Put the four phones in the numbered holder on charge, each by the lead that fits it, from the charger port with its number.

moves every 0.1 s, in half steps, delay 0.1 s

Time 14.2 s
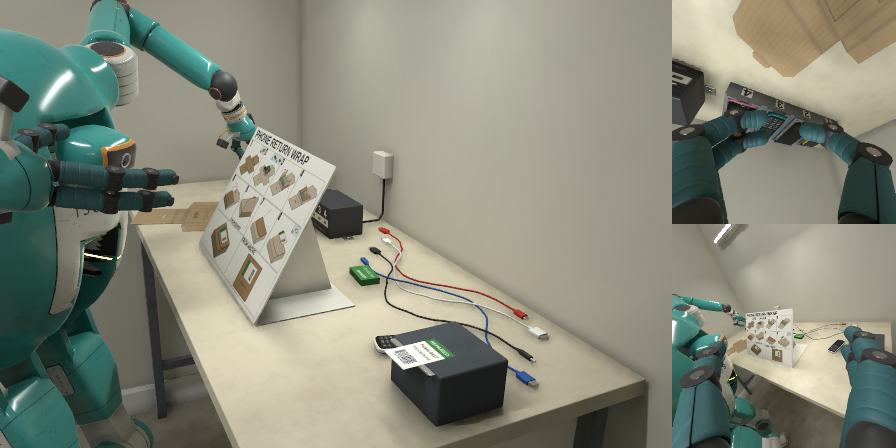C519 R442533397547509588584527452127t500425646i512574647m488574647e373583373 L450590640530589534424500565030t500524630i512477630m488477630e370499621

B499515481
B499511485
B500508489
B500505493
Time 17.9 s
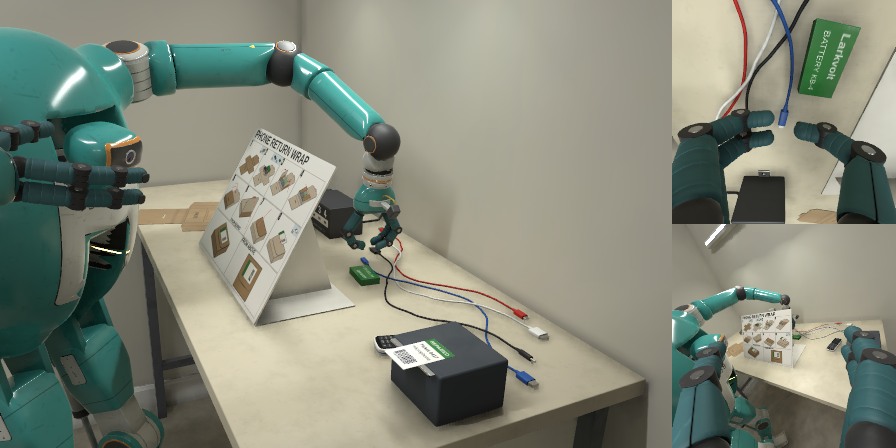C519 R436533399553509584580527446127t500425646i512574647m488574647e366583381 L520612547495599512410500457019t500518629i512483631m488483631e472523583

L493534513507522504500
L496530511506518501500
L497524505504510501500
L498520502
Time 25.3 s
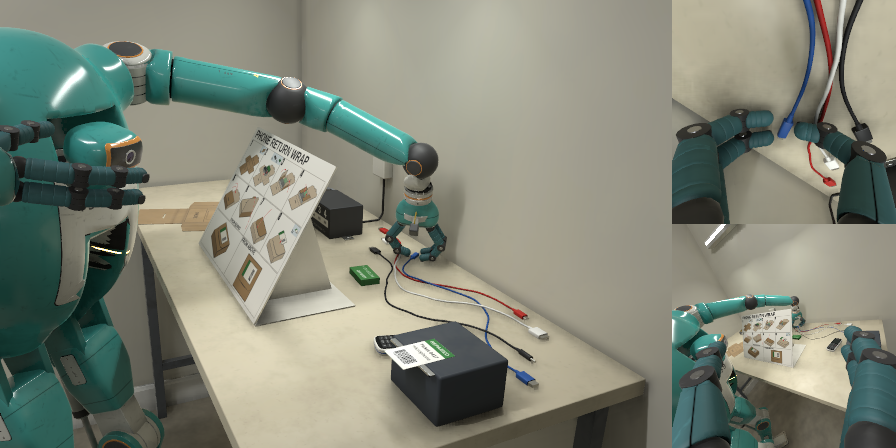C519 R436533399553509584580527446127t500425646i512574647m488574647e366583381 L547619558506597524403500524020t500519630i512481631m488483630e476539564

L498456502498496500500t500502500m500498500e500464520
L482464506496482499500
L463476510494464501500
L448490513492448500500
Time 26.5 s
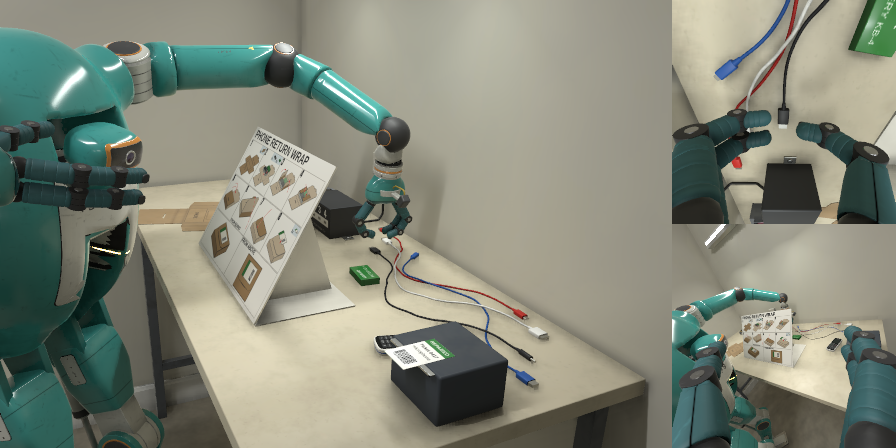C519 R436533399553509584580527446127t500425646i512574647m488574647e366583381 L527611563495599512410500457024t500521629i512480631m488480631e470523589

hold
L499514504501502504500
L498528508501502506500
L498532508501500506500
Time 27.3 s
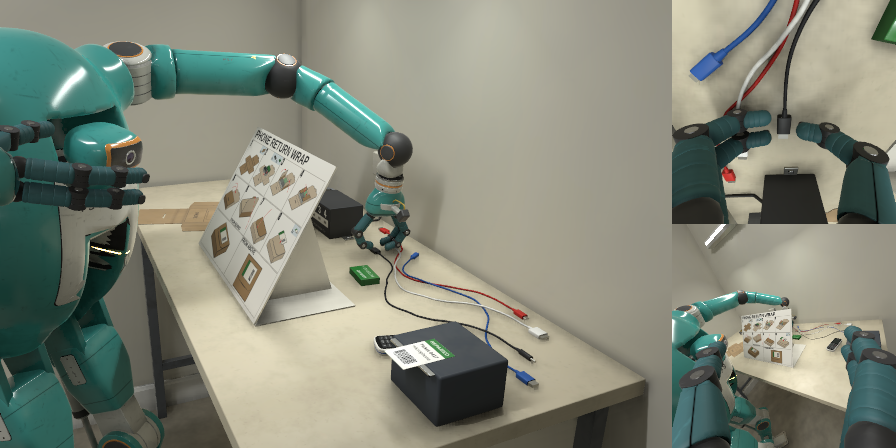C519 R436533399553509584580527446127t500425646i512574647m488574647e366583381 L526619565490599513410496457024t500521629i512480631m488480631e471529586

L500516500500500500500
L500510500
Li500500501
Li500499501
hold
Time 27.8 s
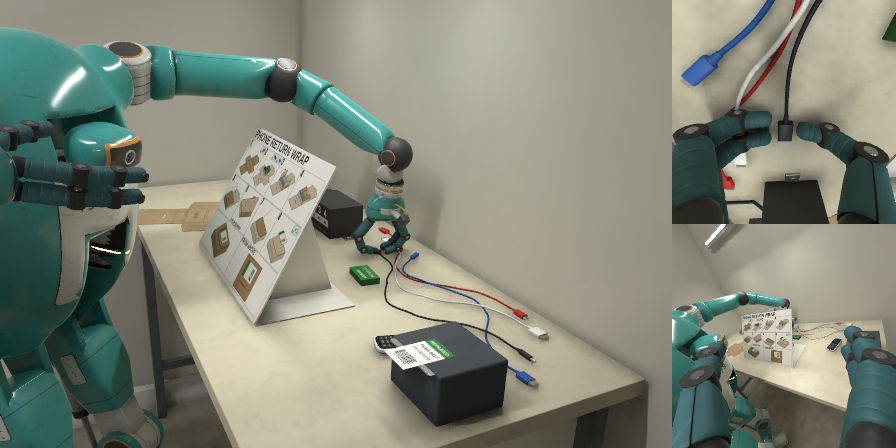C519 R436533399553509584580527446127t500425646i512574647m488574647e366583381 L526621565490599512409496458023t500521629i512481629m488480631e471531585

Li500499502
L498502500
L496500499t500496500i500502502m500504500
Lt500495500i500504501m500505500
L498502500m500505500
Lt500497500i500505500m500505500
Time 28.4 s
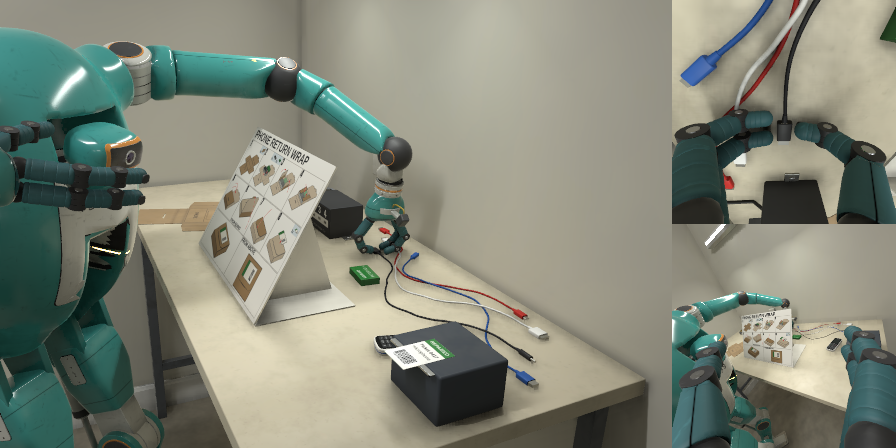C519 R436533399553509584580527446127t500425646i512574647m488574647e366583381 L526621565490599512409496458018t500518629i512482630m488483631e471531585

Lt500497500i500504501m500505500
Lt500497500i500504501m500505500
Lt500497500i500504501m500505500
Lt500502499i500505500m500500499
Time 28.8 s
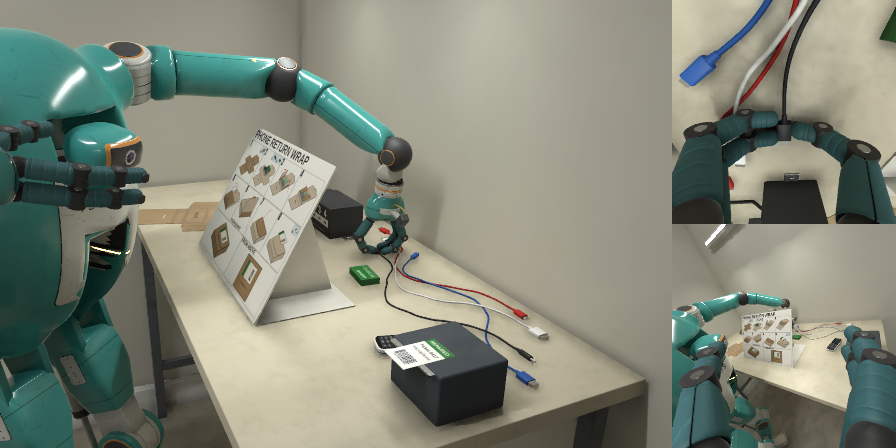C519 R436533399553509584580527446127t500425646i512574647m488574647e366583381 L526621565490599512409496458010t500515630i512487630m488487631e471531585

Lt500502499i500505500m500500499
Li500505500
Li500505500
Lt500497499i500500499m500502499
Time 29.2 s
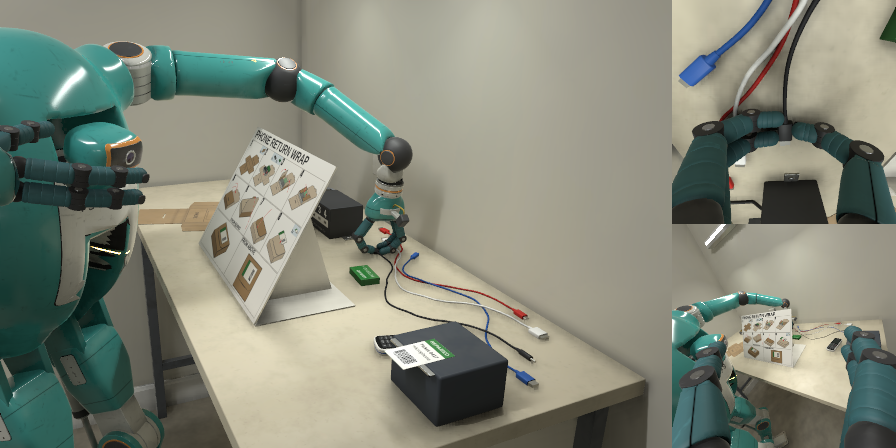C519 R436533399553509584580527446127t500425646i512574647m488574647e366583381 L526621565490599512409496458009t500516629i512492630m488488631e471531585

Lt500495499i500500499m500503499
Li500500499m500503499
Lt500496499
Lt500495498i500502499m500504498
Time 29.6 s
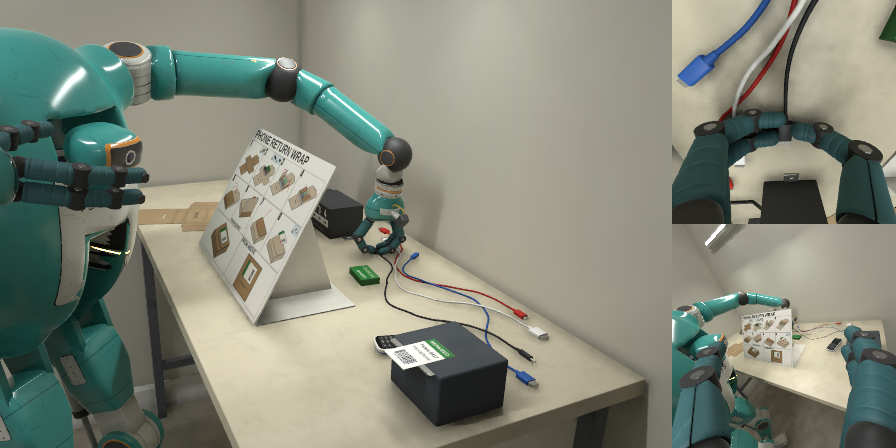C519 R436533399553509584580527446127t500425646i512574647m488574647e366583381 L526621565490599513409496458007t500515629i512493630m488488631e471531585

Lm500505498
Lt500494498i500503499
Lt500494497m500506498
L502500500t500493496i500504498m500507497
L502490500
L500474500t500494497
L500456502t500496498i500502499m500505498
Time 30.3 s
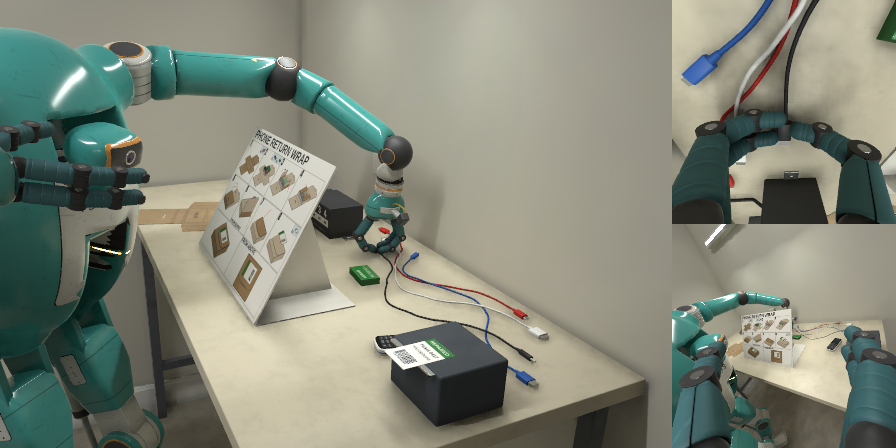C519 R437533399553509584580527446127t500425646i512574647m488574647e366583381 L526620565490599513409496458006t500514629i512494630m488487631e471531585

L497446503502500500500i500501499
L482442519504500501500
L466442536506500499500e476448544
L449440557510498500500i500502499e461442559
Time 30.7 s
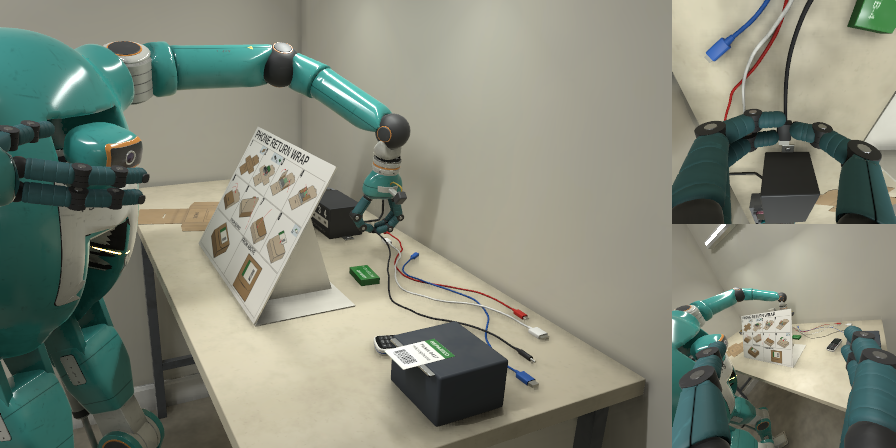C519 R437533399553509584580527446127t500425646i512574647m488574647e366583381 L523608568490598514410497458007t500514629i512493630m488487632e469524590

L435438572512498501500e450446569
L425452584512496503500e439456575
L419466591509494504500t500495498i500503499e433466572
L418480597509494504500m500506497
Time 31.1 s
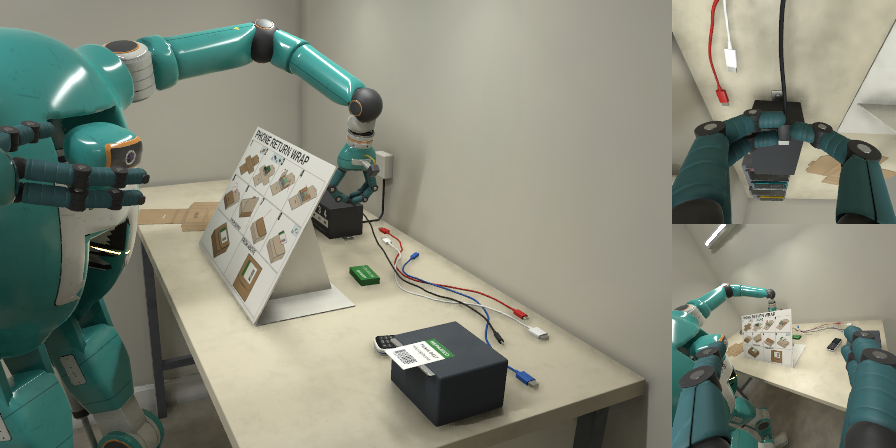C519 R436533399553509584580527446127t500425646i512574647m488574647e366583381 L508596584489597522411500455007t500514629i512493630m488487632e458512605

L417494599509494506500
L417502599509492508500t500496498i500502499m500505498
L418500597509490506500
L414502596512488509500
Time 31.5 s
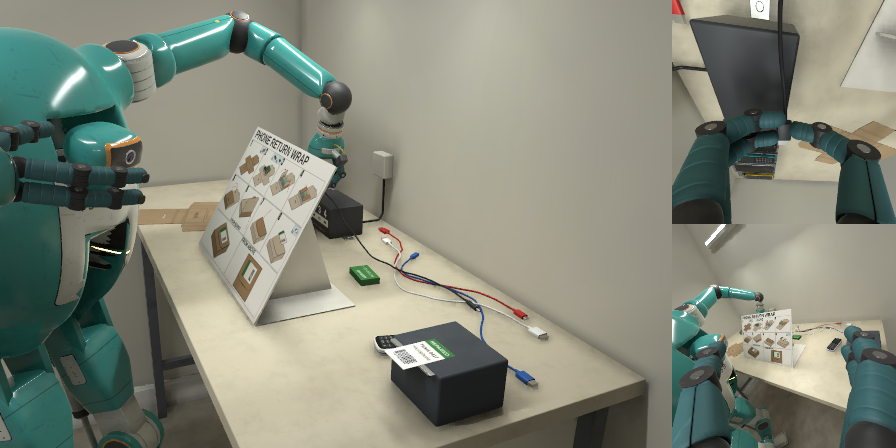C519 R436533399553509584580527446127t500425646i512574647m488574647e366583381 L489595606484595528413500450006t500514630i512494631m488487632e441507619

L410504593516486512500
L409506589517482514500
L406508584521478515500
L400508575521478515500
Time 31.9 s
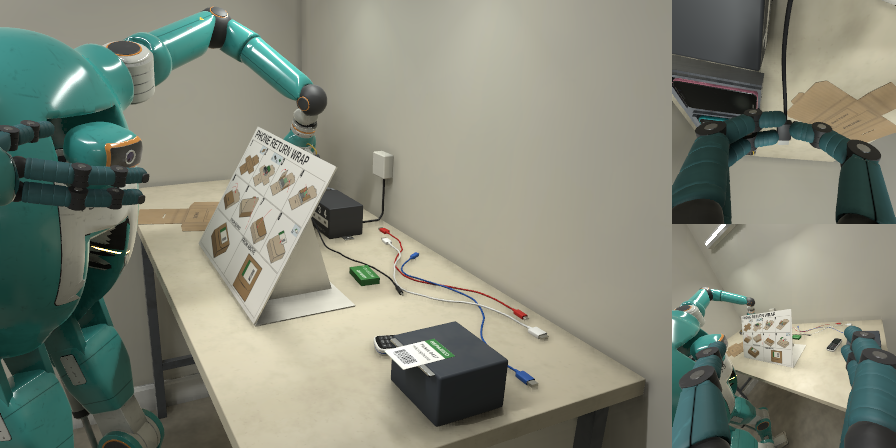C519 R436533399553509584580527446127t500425646i512574647m488574647e366583381 L468596627472589536420499440006t500514630i512493631m488487632e427505627

L394508565519480516500
L386508555517482516500
L381508542515484514500e446490511
L377508531512488513500e441490510
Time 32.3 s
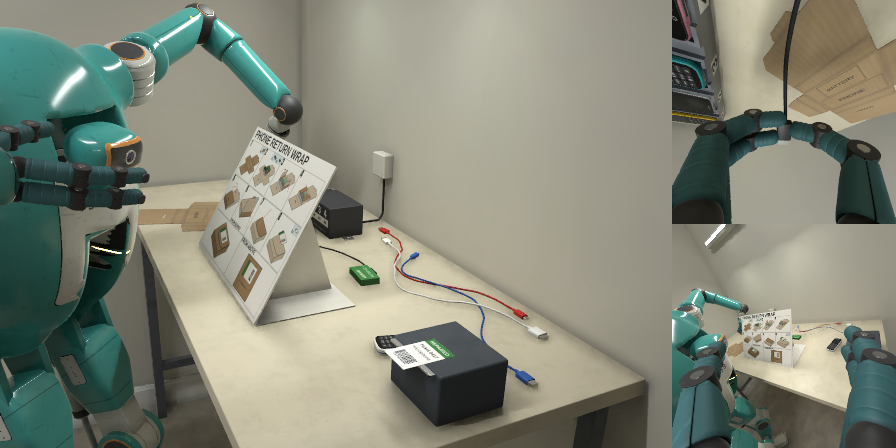C519 R436533399553509584580527446127t500425646i512574647m488574647e366583381 L443598641456579543430500428006t500514630i512493631m488487632e417503630

L383508520506496511500e441486506
L426506502495522505500
L483504484484550499500
L533502470477564495500
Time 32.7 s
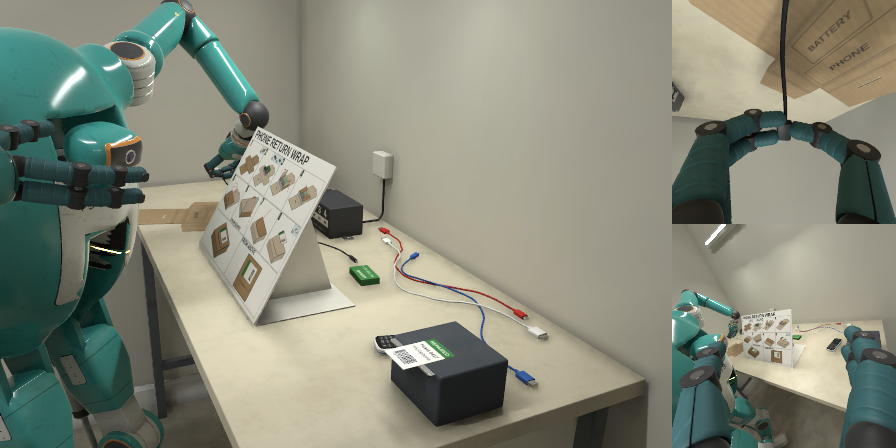C519 R436533399553509584580527446127t500425646i512574647m488574647e366583381 L424600643456577547424497435006t500514630i512493631m488487632e403500631

L565500465471568492500
L577500463469568491500t500495498i500503498m500506497e471496500
L577500465471568492500t500496498e473500500
L575502465471568492500i500502499m500505497e482498500
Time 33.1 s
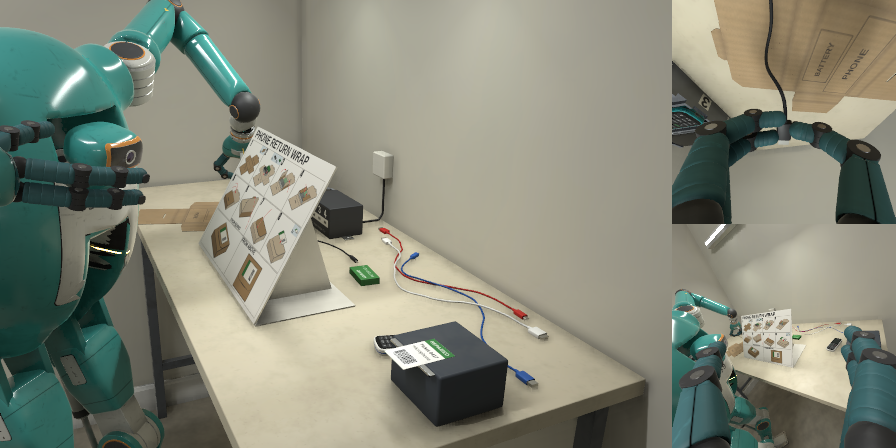C519 R436533399553509584580527446127t500425646i512574647m488574647e366583381 L438600635486588545402493483006t500514630i512494631m488487632e397498631

L573504465473568494500e490498500
L570508462476570499500e506502501
L564512461477572503500e520506502
L560516460480572506500e530506502
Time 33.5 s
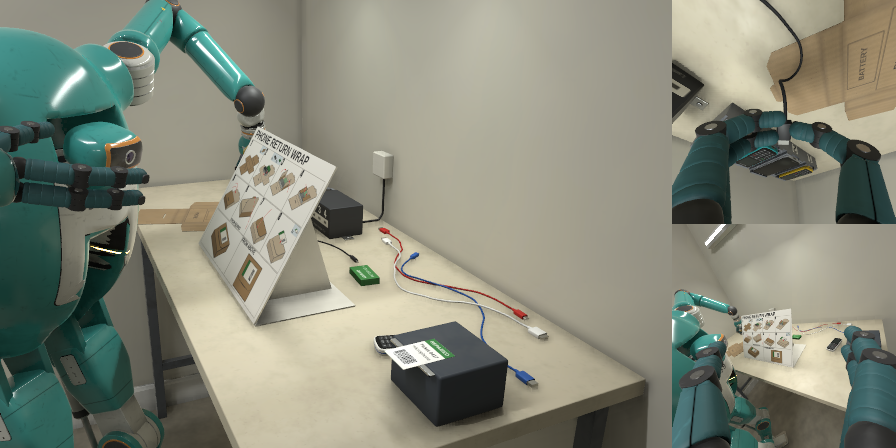C519 R436533399553509584580527446127t500425646i512574647m488574647e366583381 L455601627508596528407497536006t500514630i512493631m488487632e396498631

L554520460484570509500e543510501
L547520461488564510500e545512499
L544516465489556506500
L535526462494544507500
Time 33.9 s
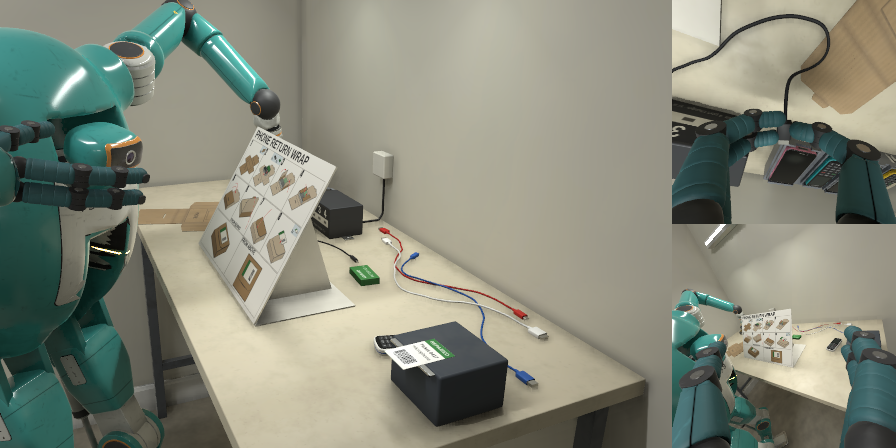C519 R437533399553509584580527446127t500425646i512574647m488574647e366583381 L467605618512599512437498577007t500514630i512493631m488487632e404500631

L527534461499532506500
L522536466501522504500
L514530474503512503500
L505516485503506503500
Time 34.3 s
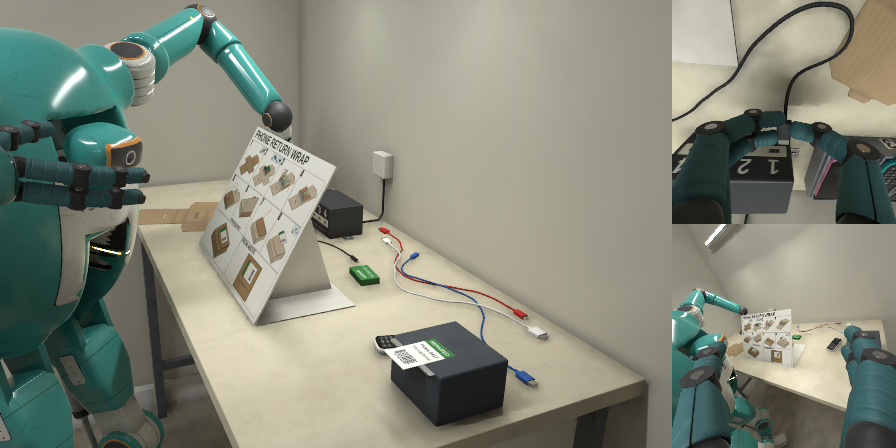C519 R437533399553509584580527446127t500425646i512574647m488574647e366583381 L473612610511599509456497590007t500514630i512493631m488487632e417503630

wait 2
L500500500
hold
L502500500
L509500504500500498500
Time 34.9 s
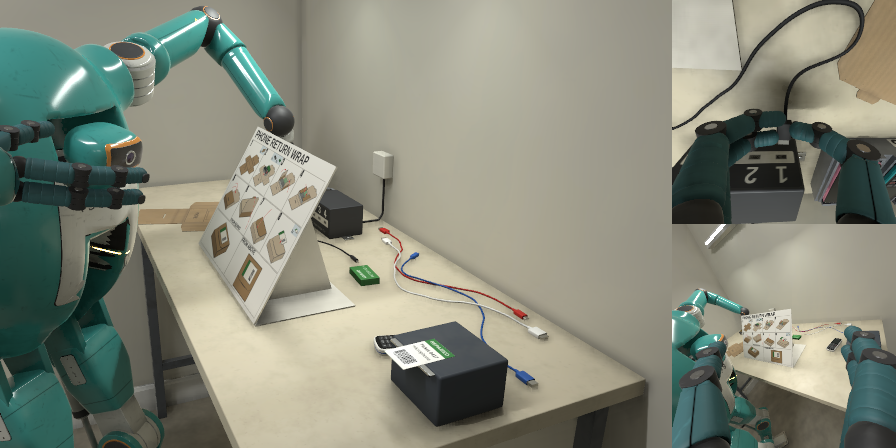C519 R436533399553509584580527446127t500425646i512574647m488574647e366583381 L473613609510599510457495590007t500514630i512493631m488487632e420505629

L517500506
L519500506500500498500
L519498506
L517498506
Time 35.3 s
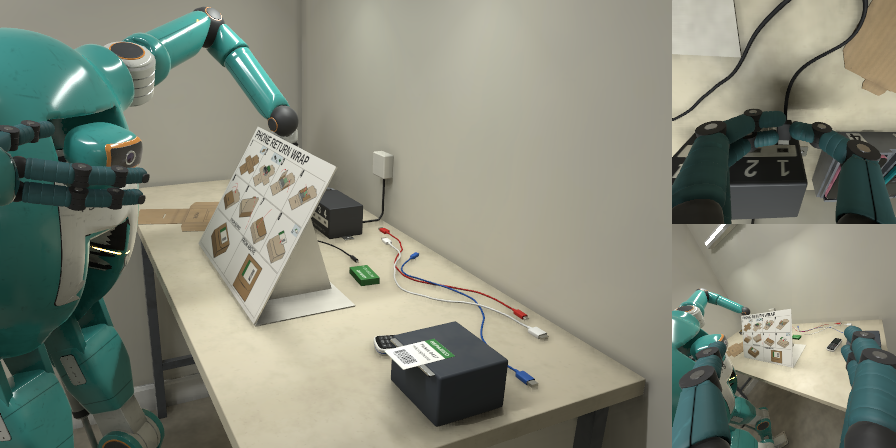C519 R436533399553509584580527446127t500425646i512574647m488574647e366583381 L476613610511599510457495590007t500514630i512493631m488487632e421505629

L511500504
L507502504
L503502503
L502502500
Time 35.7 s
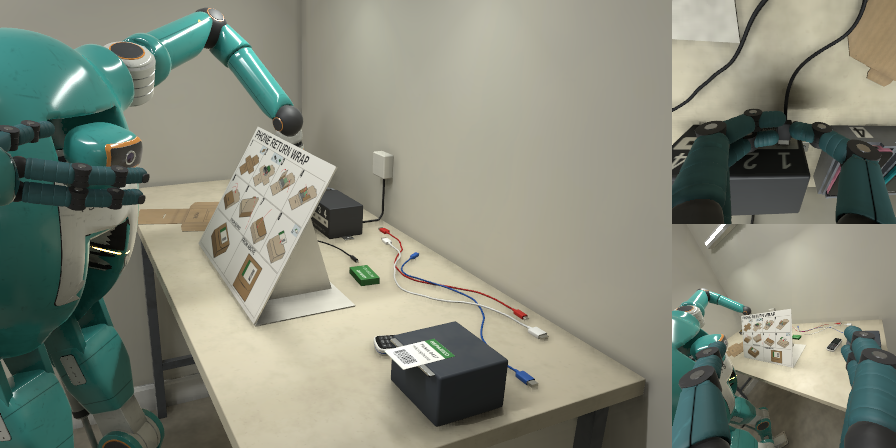C519 R436533399553509584580527446127t500425646i512574647m488574647e366583381 L479613611511599510457496590007t500514630i512493631m488487632e423505628

L504502501
L505502503
Li500503498
Lt500495497m500506497
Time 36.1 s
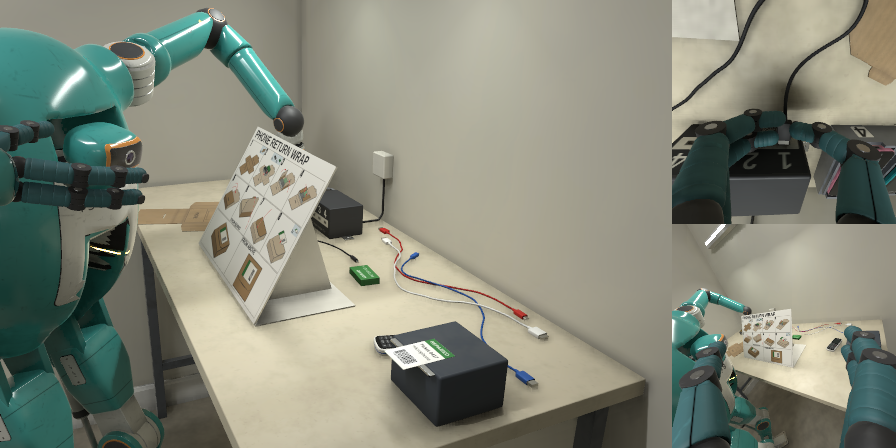C519 R436533399553509584580527446127t500425646i512574647m488574647e366583381 L479614611511599510457495590007t500514630i512493631m488487632e423506628

Lt500494497i500504497m500507497
hold
Lt500493496i500505497m500508496
Lt500492496
L505500503506502501500
L507500506509502504500
L507500504509500504500
L507500504502500500500
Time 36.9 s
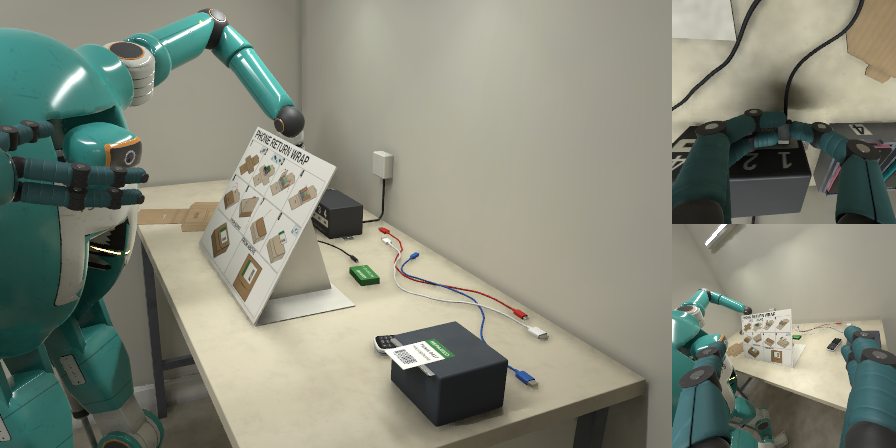C519 R436533399553509584580527446127t500425646i512574647m488574647e366583381 L479614611510599514458492590006t500514630i512494631m488487632e424506628

L507500504486500497500
L509500506477500493500
L509500504488500497500
L509498504501500504500
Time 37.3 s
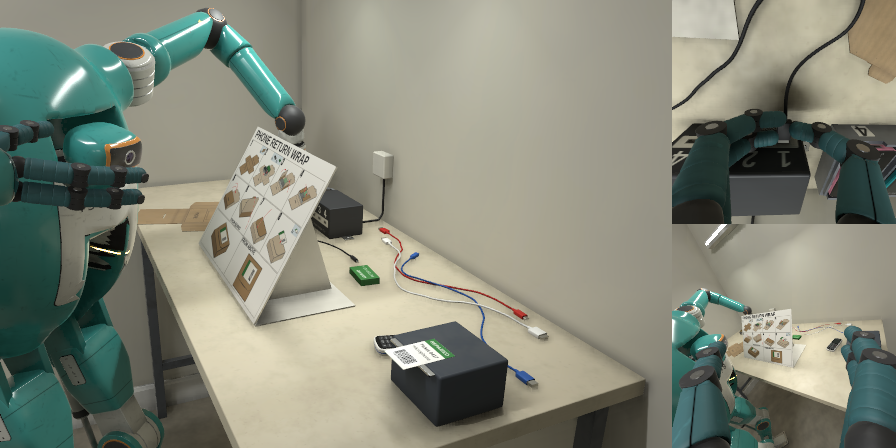C519 R436533399553509584580527446127t500425646i512574647m488574647e366583381 L480613612511599506458499591006t500514630i512494631m488487632e422505628

L512500503505500505500
L516500503
L517500508502500500500
L518500510
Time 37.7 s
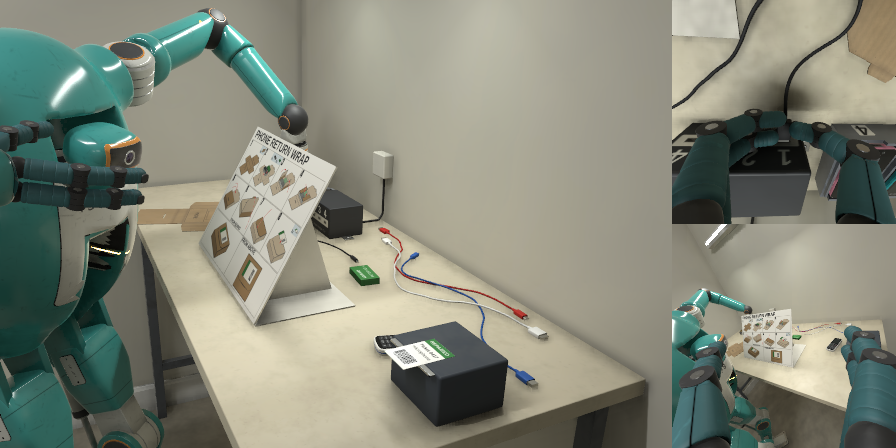C519 R436533399553509584580527446127t500425646i512574647m488574647e366583381 L480613612508599508458496591006t500514630i512494631m488487632e424506628

L519502508
L515502505
hold
hold
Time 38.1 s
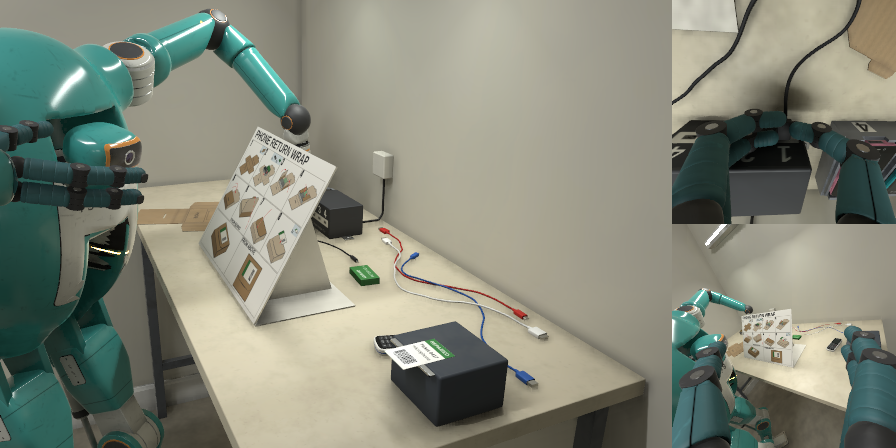C519 R436533399553509584580527446127t500425646i512574647m488574647e366583381 L481613612508599508458496591006t500514630i512494631m488487632e425506628

L513500505500500498500
L509500504
L504500501
L502500500
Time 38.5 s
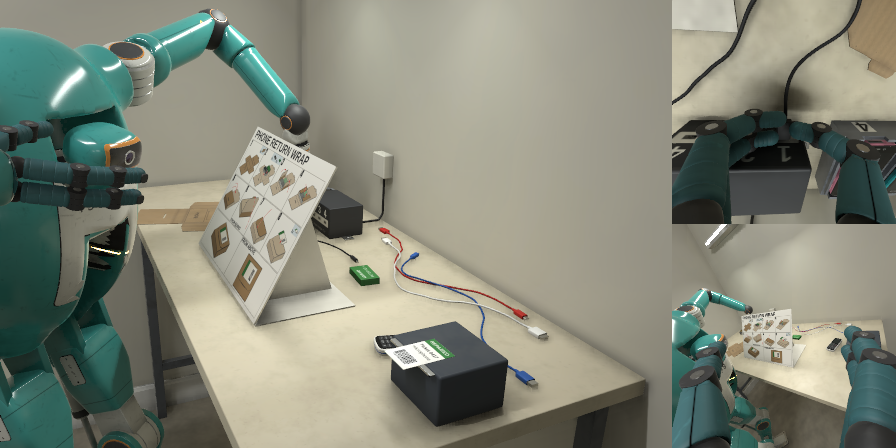C519 R436533399553509584580527446127t500425646i512574647m488574647e366583381 L481613612508599508458496591006t500514630i512494631m488487632e425506628

L498500500
Lt500495497i500501498m500506497
L500498498t500500498i500494499m500500498
Lt500504500i500490500m500496499
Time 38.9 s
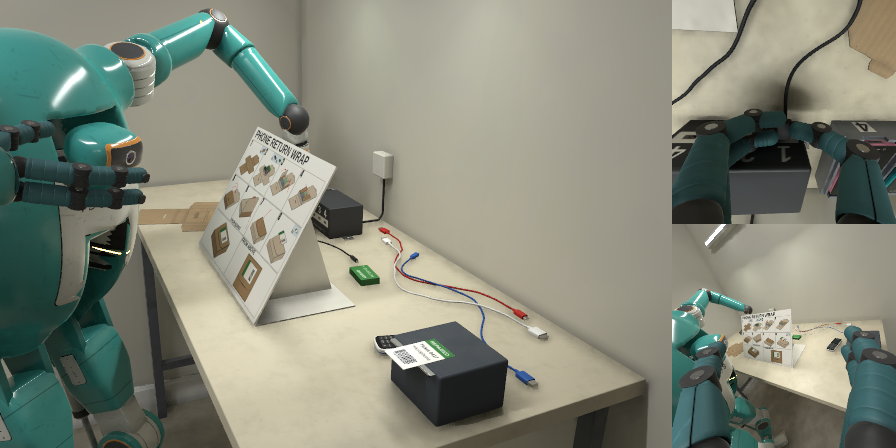C519 R436533399553509584580527446127t500425646i512574647m488574647e366583381 L481613612509599509458496591006t500514630i512493630m488487632e424506628

Li500490501
L500500500t500504500i500494501m500496500
Lt500502500
hold
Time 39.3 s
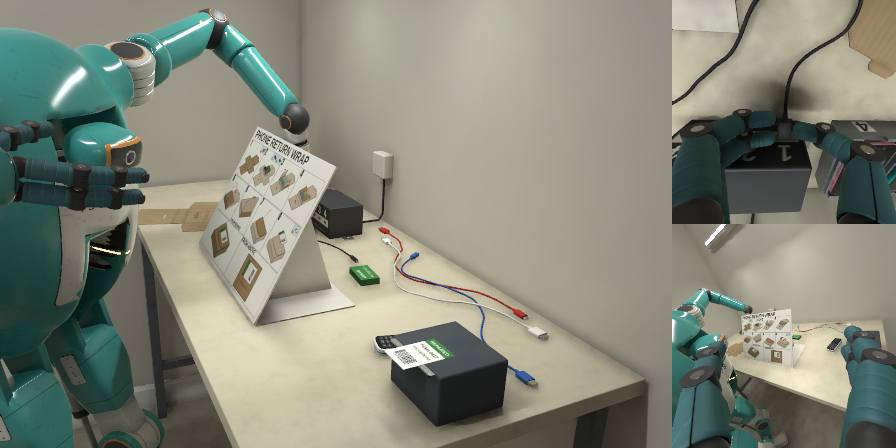C519 R436533399553509584580527446127t500425646i512574647m488574647e366583381 L481613612508599508458496591017t500518630i512484631m488483631e424506628

L500498500
L498486500
L497472497
L489460496
L482456488500504500500t500499500
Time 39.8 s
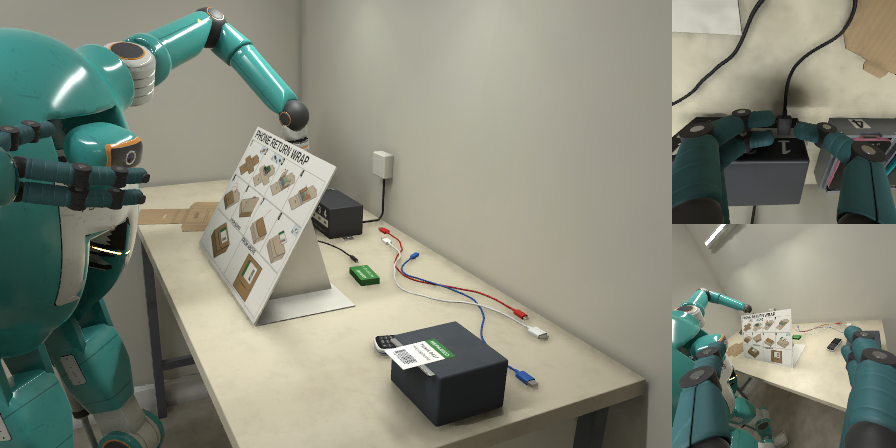C519 R436533399553509584580527446127t500425646i512574647m488574647e366583381 L480610612508599508458496591018t500518630i512483631m488483631e422505628

L490454469498520498500
L506454452497540495500
L524460438497556493500
L536470426495566493500
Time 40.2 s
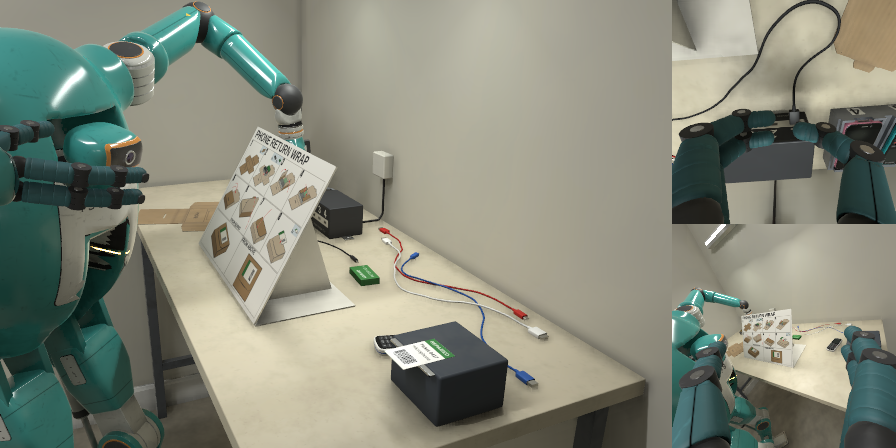C519 R436533399553509584580527446127t500425646i512574647m488574647e366583381 L479600605512599506473498596017t500518630i512483631m488483631e416502630

L542486419495572495500
L547498416498574498500
L549508414500574500500
L551516413500572502500e583516465
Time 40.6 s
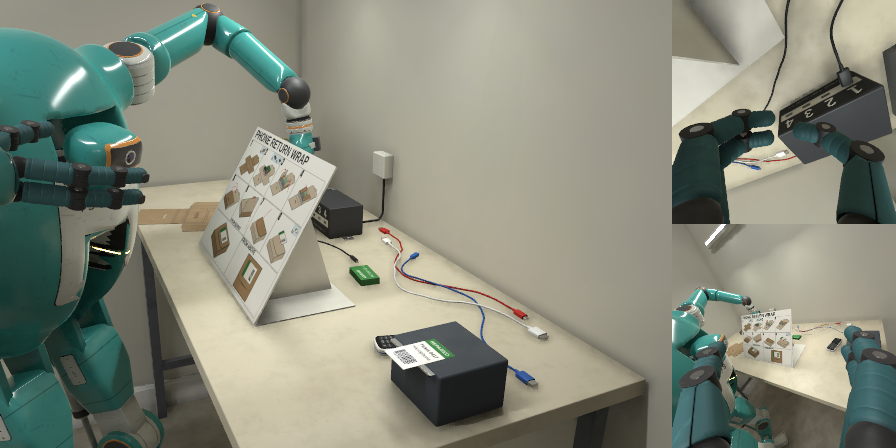C519 R436533399553509584580527446127t500425646i512574647m488574647e366583381 L488596588516599497526499597017t500518630i512483631m488483631e425504627

L555528414500570502500e594518451
L563538415500570500500
L559548427500560502500
L552548440502548502500
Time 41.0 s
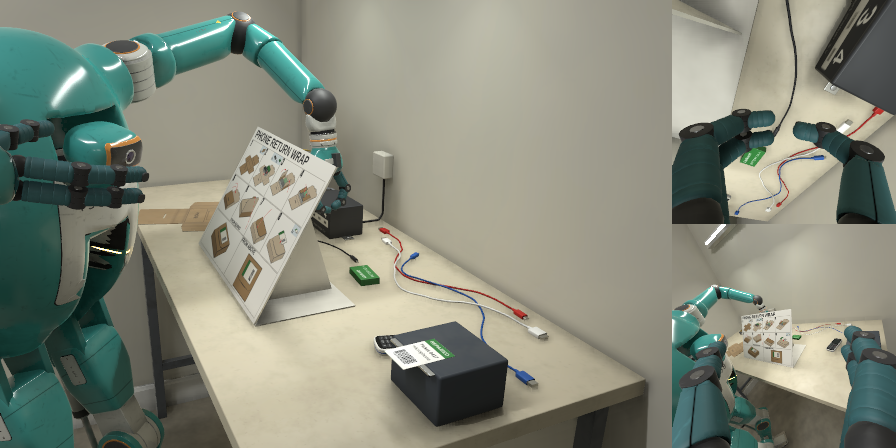C519 R436532399553509584580527446127t500425646i512574647m488574647e366583381 L501601568511599490572499569017t500518630i512483631m488483631e445509617

L541536454500536500500
L528526467500526500500
L516514485500514498500
L505504497
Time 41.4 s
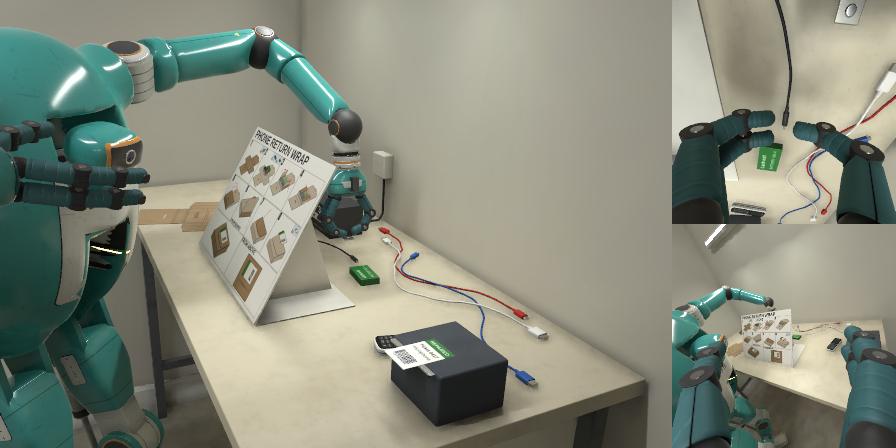C519 R437533399553509584580527446127t500425646i512574647m488574647e366583381 L510610557506599488589500545017t500518630i512483631m488483631e457516607

hold
hold
L503514497
L505528495498502502500
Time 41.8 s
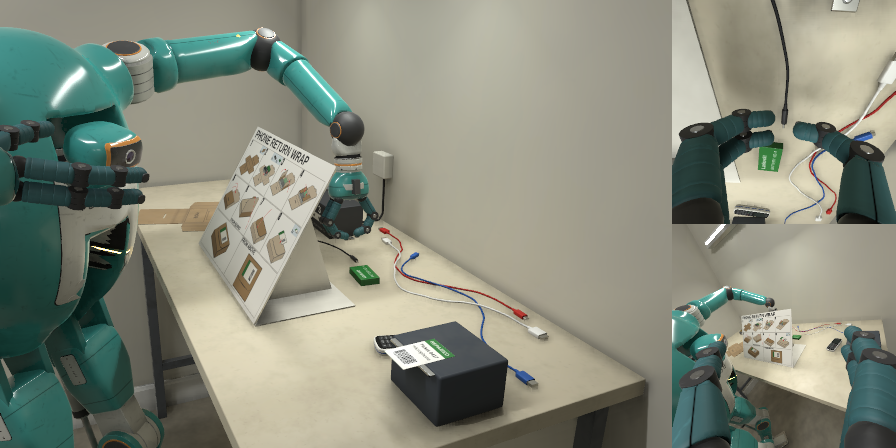C519 R436533399553509584580527446127t500425646i512574647m488574647e366583381 L511610557507599488590499543017t500518630i512483631m488483631e458516606

L505534495
L505532495500504500500
L503528497500502500500
L501522496
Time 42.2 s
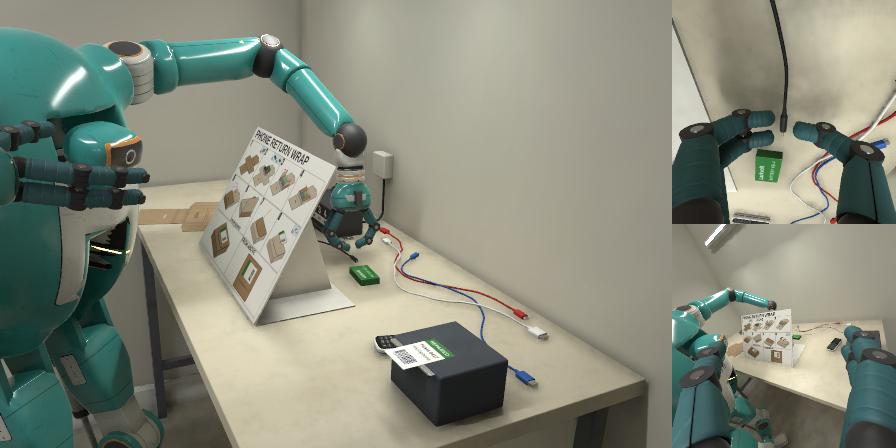C519 R436533399553509584580527446127t500425646i512574647m488574647e366583381 L512617556506599488591500541017t500518630i512483631m488483631e460521604

L500520500e506504493
L500518500
hold
hold
